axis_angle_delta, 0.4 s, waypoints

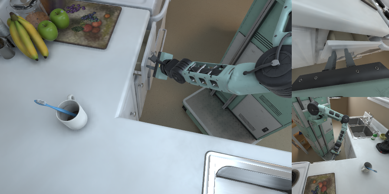R 609 -323 112, 14 -81 -58, -62 -52 58, 26. Camera 916 135 861, -23 -38 -90, -84 54 -1

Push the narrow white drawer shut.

position: 2.9 -2.8 0.0; rotation: -0.44 -0.87 0.25 0.6
